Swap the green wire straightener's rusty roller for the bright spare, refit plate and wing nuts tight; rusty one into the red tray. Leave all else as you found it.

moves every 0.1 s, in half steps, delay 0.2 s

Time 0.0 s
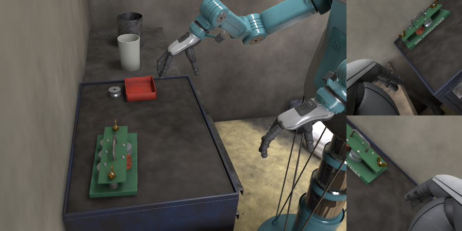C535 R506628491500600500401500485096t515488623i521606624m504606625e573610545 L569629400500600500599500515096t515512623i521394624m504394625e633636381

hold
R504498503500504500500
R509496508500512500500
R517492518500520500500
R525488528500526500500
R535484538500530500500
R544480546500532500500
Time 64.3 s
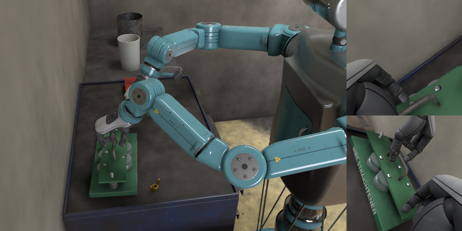C535 R474652464500600500423500437035t515512624i515581625m506543574e533614539 L459651430500598521599497512018t515475624i514428625m506456568e540629384

hold
hold
Li500501500
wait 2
R500494500500504500500t500506500i500494500 L500490500t500503500i500497500
R498486500500510500500t500511500i500489500 L500478500
R496474501500514500500t500503500i500497500 L507466493498504502500i500498500m500500501
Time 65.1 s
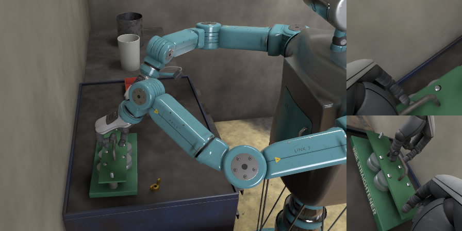C535 R474652464500600500422500437035t515512624i515581625m506543574e533614539 L459651430500598521599497512013t515473624i515433625m506457574e540629384

R489468504500516500500t500509499i501492499m500500498 L520462484496508501500
R475466511500518500500t500502500i500496500m499500500 L541470468494516501500e509504447
R460470518500518500500t500503500 L563484454491524502500
R444484523500520500500t500499500i500501500m500500501 L575496442489530502500
R437500528500520500500t501507499i501493499m500500499 L578500438489534502500
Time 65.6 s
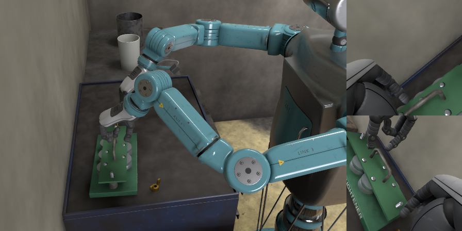C535 R470645466500600500415500448019t515522624i515570625m506543573e532611538 L465643425500598517600499504017t515476624i515431625m506457574e540627379

R444524525500520500500t500501500i500498500m500500501 L577510440487536502500
R455542521500518500500t500502500i500498500m500501500e493506482 L575524444487536502500
R473550513502516500500t500509498i500492498m500500498e498514489 L558542457487534502500
R486548507500516502500t499500500i500499500m500501500e497518493 L541556470489532502500
R493544503500512502500t500505499i500495499m500500499 L524558484491526502500
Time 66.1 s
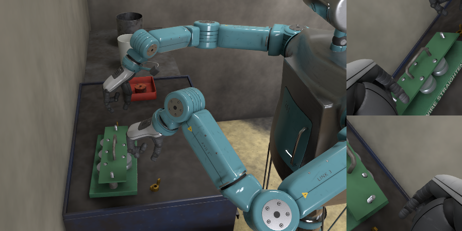C535 R456650472501600500407501463015t515525624i516568625m506544574e530610532 L485646410501600506597501475017t515476624i515431625m506457574e550636358

R498536502500508500500t499495501i499506501m500500502 L509552494492520500500
R500524500500504500500t500496501 L502538498496512499500
R500518500 L500526498
L500512500500500500500
L500504500
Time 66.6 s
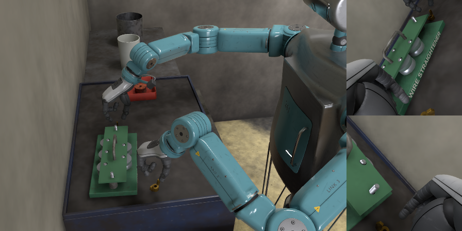C535 R455659473500600500404500471015t515526624i515568625m506543574e530615531 L489659407500600500590500457017t515476624i515431625m506457574e557642351

R500500500
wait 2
R500510500 L500510502500502500500
R500522500500498500500 L502522502
R500534498 L502534502
R500538500 L500538500
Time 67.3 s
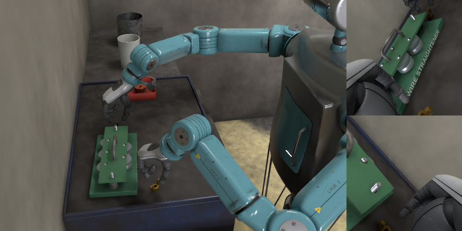C535 R455660473500600500404500471017t515524624i515569625m506543574e530616531 L489660407500600500590500457017t515476624i515431625m506457574e558643351

R500532500 L500532500
R500522500t500502500i500499500 L500522500t500497500i500503500
Rt500505500i500496500 L500510500502502500500t500495500i500505500
R500502500 Li500505500
Rt500504500i500496500 Lt500496500i500506500
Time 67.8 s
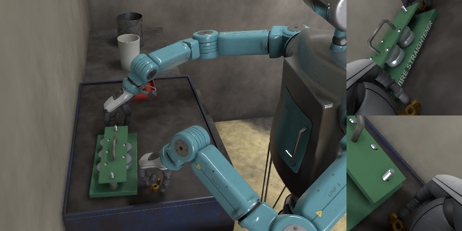C535 R455668472500600500405500470016t515525624i515569625m506543574e531620531 L489668407500600500590500457017t515475624i515431625m506457574e561646351

Rt500503500i500496500 Lt500496500i500506500
Rt500503500i500496500 Li501506500
Rt500503500i500496500 L500504500t500496500i501507499
Rt500503500i501496500 Lt501500500i500504499
Rt500501500i500499500 Lt501496499i501507498m500500499
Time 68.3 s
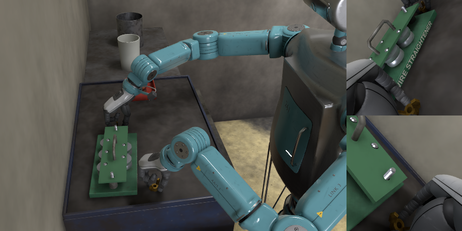C535 R455668472500600500405500470008t515531624i515564625m506543574e531620531 L489668407500600501590501456007t515469624i515437626m506457574e561647351

Rt500504499i501495499m500500499 Lt501492497i502510497m500500497
R500496500t501508497i501492497m500500497 L502496500t501489497i502511497
R500488500t501509497i502490497 L502484500m500500497
R500472500t500510497i501490497m500500497 L500462500m500500497
R500456500t501510497m500500497 L498440500m500500497
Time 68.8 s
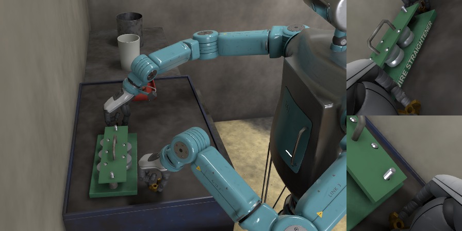C535 R455668473500600500405500470005t515532624i516562625m506544573e531620531 L489668407500600501590500456005t515468624i516440626m506457572e561646351

R501442494502498500500t500507498i500494498m500500497 L482426500500498500500m500500497
R501430484502494500500t501504499i500497499m500500497 L453422499498496500500
R502434468500488500500m500500497e491462482 L425436495498492500500m500500497
R504450452500484500500 L409464494500492500500
R505470446500482500500 L411488494500492500500m500500497
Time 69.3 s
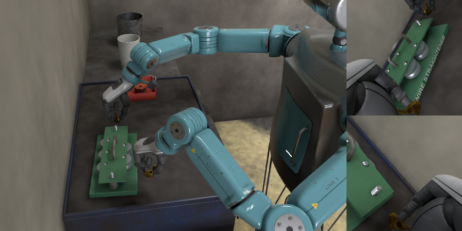C535 R455656471500600501405500468005t515532624i515562625m506544569e530614530 L485653407500600500590500457005t515468624i516440626m507456568e554639353

R505484446500482500500 L422498494500492500500
R502494460500482500500 L440500496498492502500m500499498
R502498472500484500500 L460502496498492502500
R501500484500490500500 L476502497
R502500490
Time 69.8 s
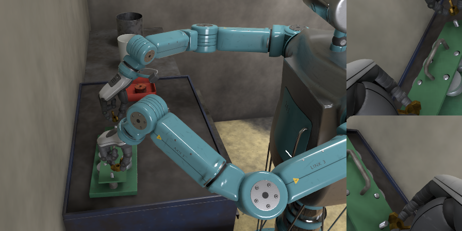C535 R456648459500600501411500454005t515532624i515562625m506544567e527610522 L464648405501600500593499464005t515468624i516440626m507456564e544628365

hold
hold
hold
hold
hold
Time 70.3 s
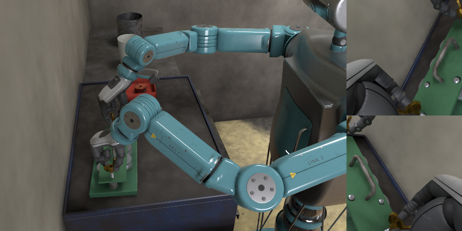C535 R457648456500600501413500450005t515532624i515562625m506544567e527610520 L461649405501600499594499466006t515468624i516440626m507455564e543627367

L498500500t502489497m500499499
hold
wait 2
R502504502 L502504500502498502500
R502510502 L504510501503498505500
R502516502 L504514501505500507500
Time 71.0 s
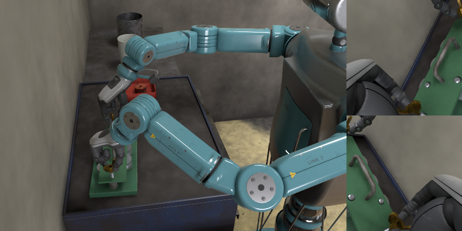C535 R457648456500600501413500450005t515532624i515562625m506544567e527610520 L461649405501600499594499466006t515468624i516440626m507454563e543627367

R502518500 L502516500
R500518500 L500518500502500502500
R500516502 L500516500
R500514502 L500514500
R500510500 L500510500
